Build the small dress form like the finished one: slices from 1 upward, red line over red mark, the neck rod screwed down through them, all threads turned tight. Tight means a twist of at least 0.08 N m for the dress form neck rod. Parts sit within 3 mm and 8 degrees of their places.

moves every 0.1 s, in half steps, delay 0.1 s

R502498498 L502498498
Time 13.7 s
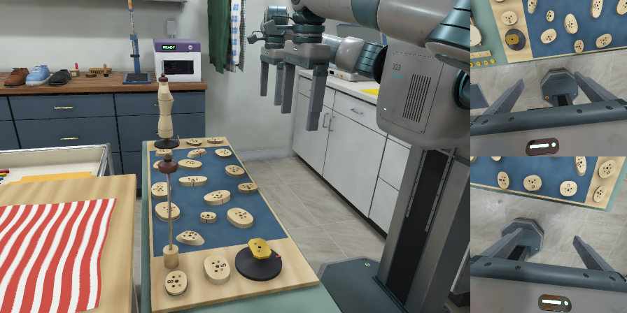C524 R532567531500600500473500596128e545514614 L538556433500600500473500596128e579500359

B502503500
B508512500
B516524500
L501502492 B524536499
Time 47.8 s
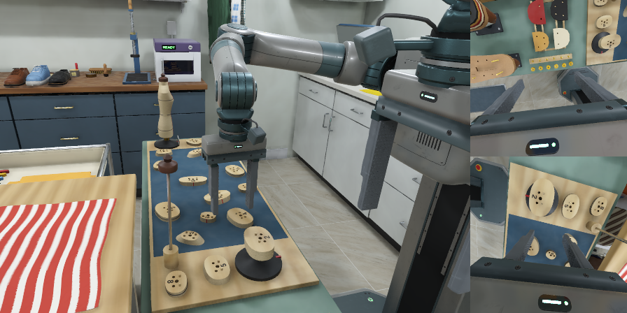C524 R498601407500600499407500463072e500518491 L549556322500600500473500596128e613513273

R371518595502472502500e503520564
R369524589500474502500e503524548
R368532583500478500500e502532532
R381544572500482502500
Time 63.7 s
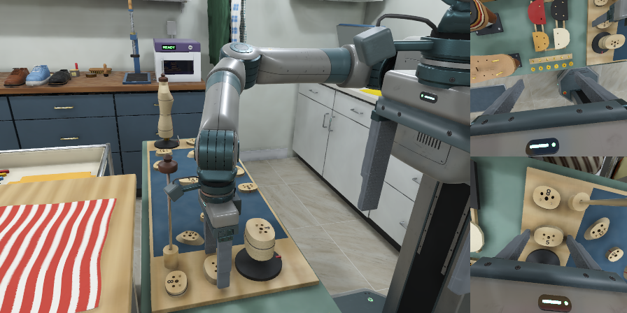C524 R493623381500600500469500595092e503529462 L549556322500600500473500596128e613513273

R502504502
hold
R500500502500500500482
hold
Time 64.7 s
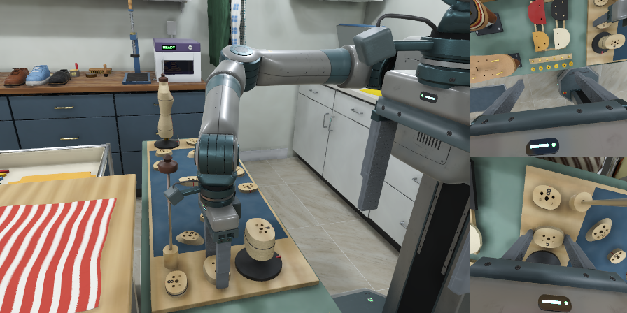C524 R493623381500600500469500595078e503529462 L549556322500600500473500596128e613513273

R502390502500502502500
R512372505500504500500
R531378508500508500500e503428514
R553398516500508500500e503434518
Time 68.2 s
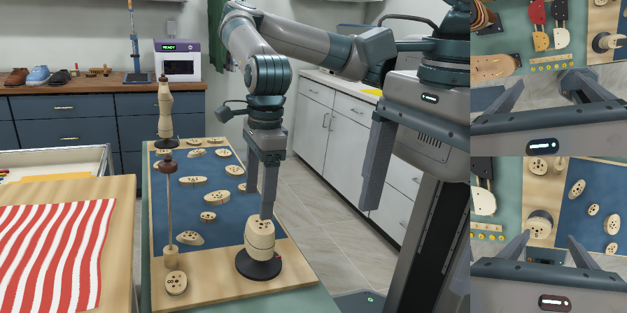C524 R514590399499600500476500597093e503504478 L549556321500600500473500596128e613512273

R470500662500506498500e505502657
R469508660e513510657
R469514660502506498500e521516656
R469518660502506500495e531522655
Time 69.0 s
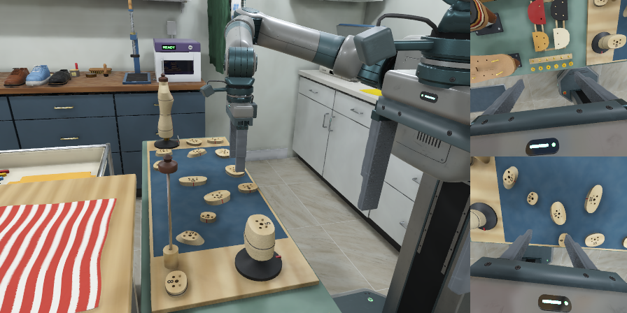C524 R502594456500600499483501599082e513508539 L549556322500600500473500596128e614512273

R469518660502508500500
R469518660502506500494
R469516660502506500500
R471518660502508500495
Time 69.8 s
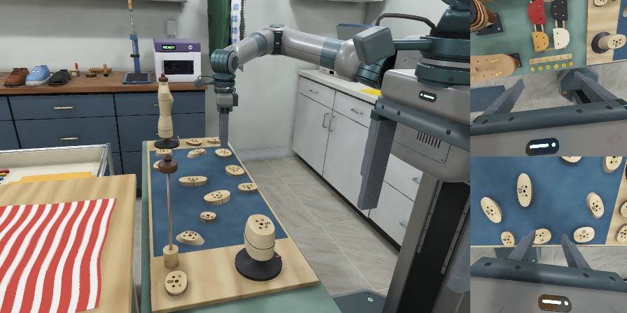C524 R491600507500600499491501600065e539519574 L549556322500600500473500596128e613513273

R471520658502506502500
R471520658502506500500
R473524658502506500500
R475526659e546516523
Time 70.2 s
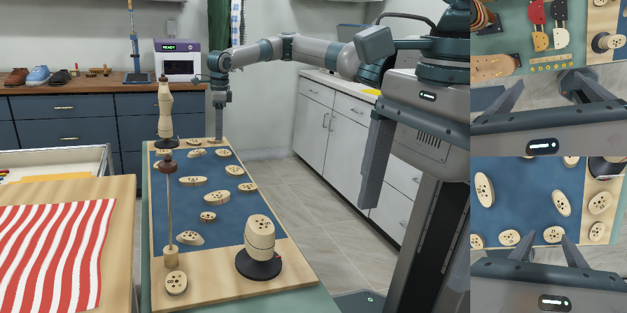C524 R486604534500600499494501600065e553525584 L549555322500600500473500596128e613513273

R477534657502504502500
R479538651502504502500
R485544627
R491542598
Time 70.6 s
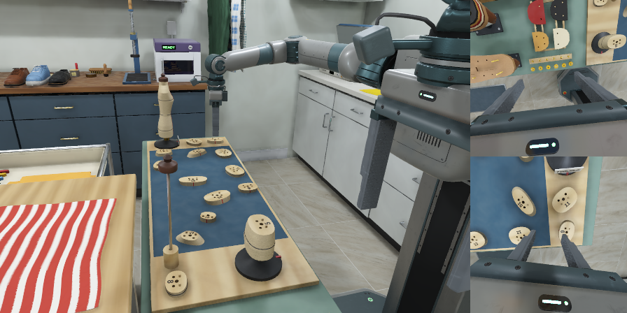C524 R482611564500600499497501600065e562529589 L549556322500600500473500596128e613512273

R496534562
R500524534
R501512514
R502504504
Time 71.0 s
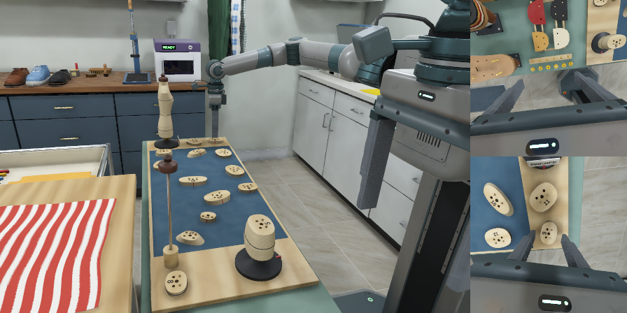C524 R481616572500600499497501600065e563530589 L548556322500600500473500596128e613512273

hold
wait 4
R502496496
hold
hold
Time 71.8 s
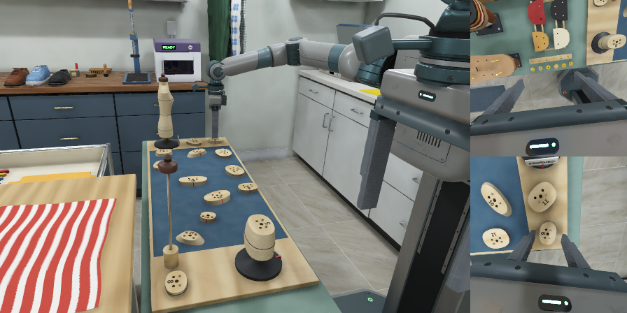C524 R481617572500600500497500600065e563530589 L548556322500600500473500596128e613512273

hold
R502510498
R502524498
R504534498
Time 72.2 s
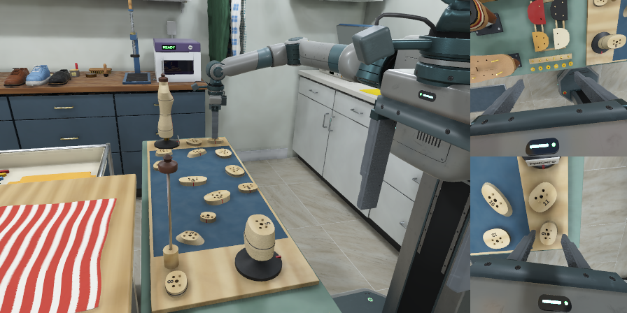C524 R481617572500600500497500600065e563530589 L549556322500600500473500596128e613512273

R502532500
R502524500
R502516500500500500500
R502508498
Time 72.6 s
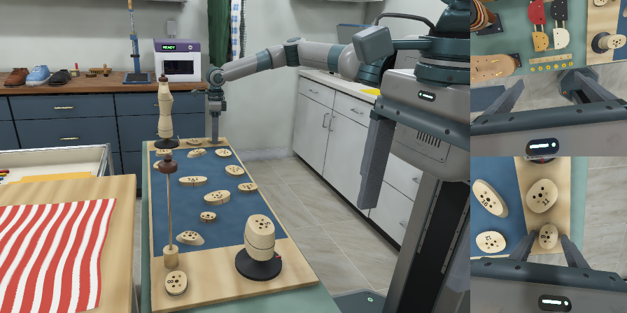C524 R481623572500600500497500600065e562531589 L548556322500600500473500596128e613512273

hold
hold
hold
R502498500500500500479
hold
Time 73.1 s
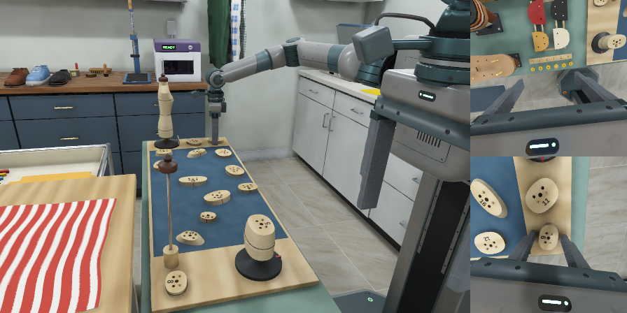C524 R481624572500600500497500600060e561531588 L548556322500600500473500596128e613512273

hold
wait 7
R505464488500498500500
R508432471500496500500
R515406433500488500500
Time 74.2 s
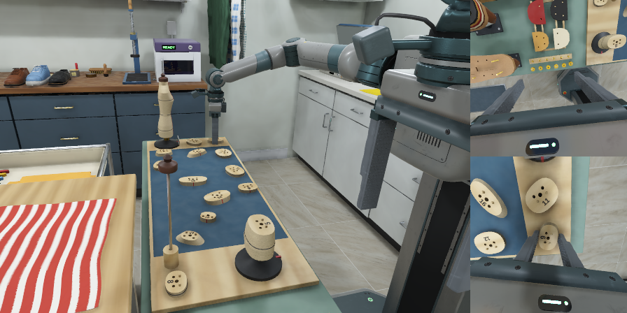C524 R481622571500600500497500600049e562531589 L548556322500600500473500596128e613512273

R521406397500480500500
R527420368500472500500
R529438352500466498500e467476482
R531456346500462498500e454474477
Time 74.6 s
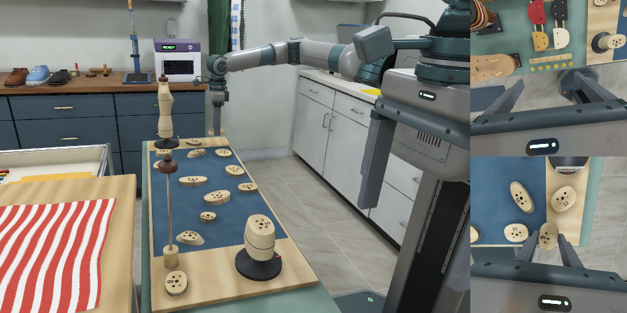C524 R484608557499600500487500599049e563529589 L549555322500600500473500596128e613512273

R531466342498458498500e440468468
R533474340498454498500e433466461
R533478340498452498500
R533482340498450500500
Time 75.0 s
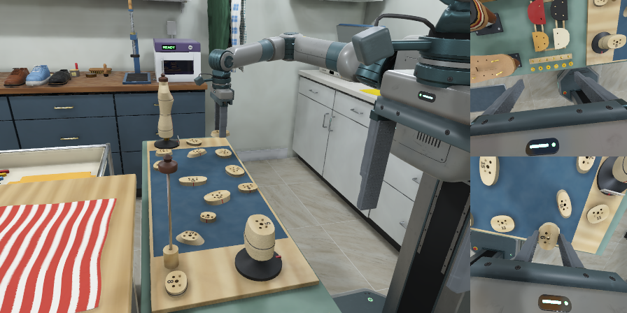C524 R490601527500600501461499592049e551523583 L548556322500600500473500596128e613512273

R533484340498448500500
R531484340498446500500e403464419
R531482340498444498500e400460409
R531484340498442498500e401458399
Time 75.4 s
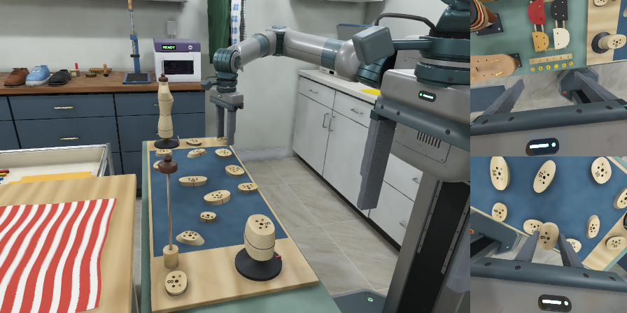C524 R494599504500600501438499578049e540519574 L548556322500600500473500596128e613512273

R533484340498442500500
R533484342498442500500
R531482342498444500500
R531482342498446500500e418474360
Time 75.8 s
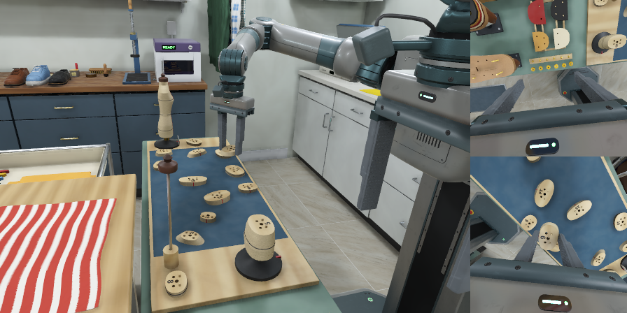C524 R499596476500600501415500553049e523512556 L548556322500600500473500596128e613512273

R531482342498446500500e426472354
R533482342498448500500e435478347
R531484342498448500500e445482346
R531484342498452500500e455488342
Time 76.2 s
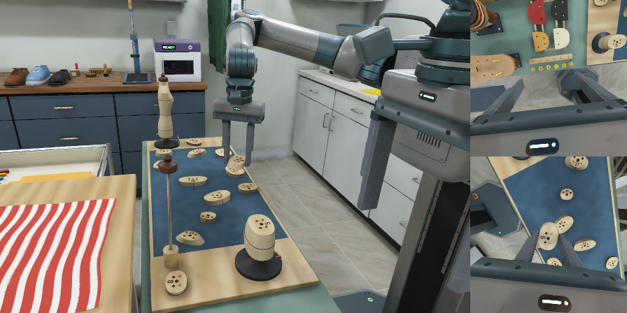C524 R505593446500600501402500520049e507507525 L549556322500600500473500596128e613512273

R531484344498454500500e465490341
R533486344498458500500e475496340
R533490344498462502500e483504342
R531496342498466502500e493508339
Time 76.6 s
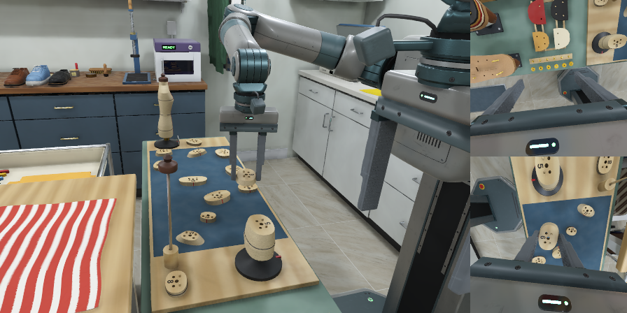C524 R510591419501600501400501492049e502505497 L549556322500600500473500596128e613512273

R531502346498472502500e501516348
R525510369498480500500e507518366
R521520399
R512524439
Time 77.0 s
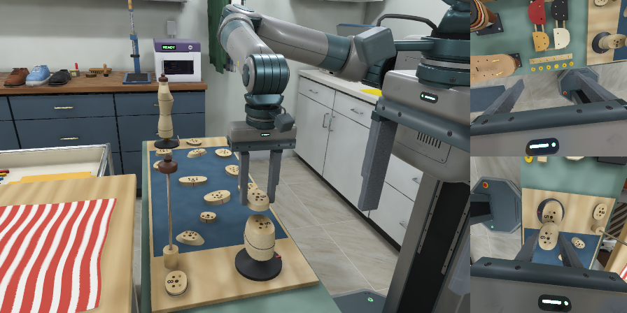C524 R514591395500600501403500477049e503506478 L549556321500600500473500596128e613512273

R506522470498498502500
R503514492
hold
R502500502
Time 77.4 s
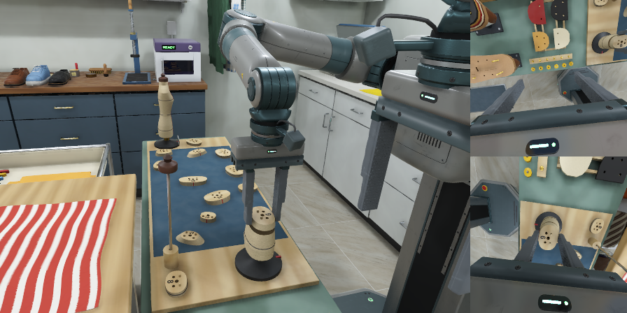C524 R516596387500600500403500475049e503509469 L549556322500600500473500596128e613512273

hold
hold
hold
hold
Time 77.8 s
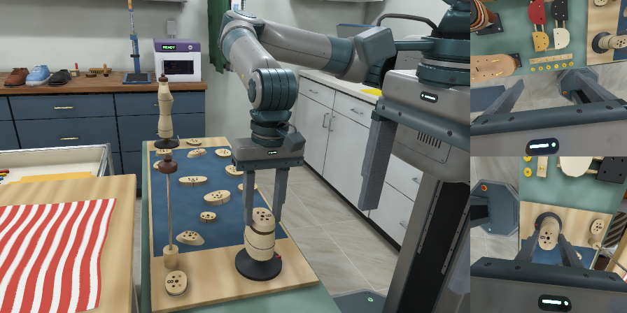C524 R516596387500600500403500475049e504509469 L549556322500600500473500596128e613512273

R500498506
hold
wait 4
R502502502
R502504502
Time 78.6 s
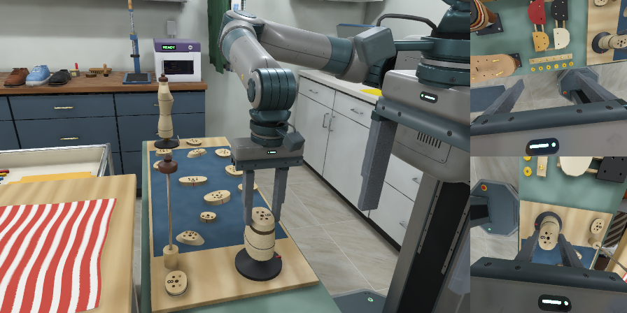C524 R516596387500600500403500475049e503510470 L549556322500600500473500596128e613512273

R502508502
R500508502
R500508502
R502506502
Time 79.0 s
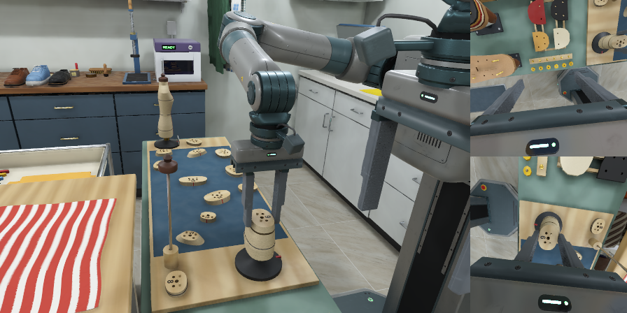C524 R516597387500600500403500475049e503511469 L549556322500600500473500596128e613512273

hold
hold
R502500502498500498514
hold
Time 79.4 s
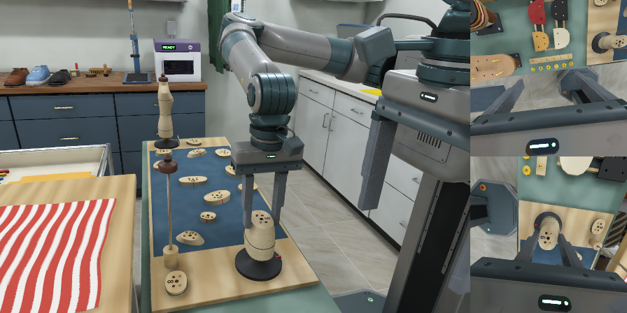C524 R516598387499600500403500475049e503511469 L549556322500600500473500596128e613512273

hold
R502498502500500500500
R501488518500504500500
R497468544500508500500
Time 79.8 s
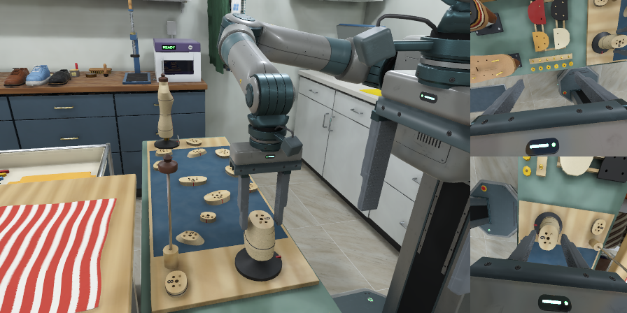C524 R516598387500600500403500475063e503511470 L549556322500600500473500596128e613512273

R484456579498520500500e494468580
R466458612498534500500e494468616
R448474635498550500500e496478638
R438488642498562500500e502490646
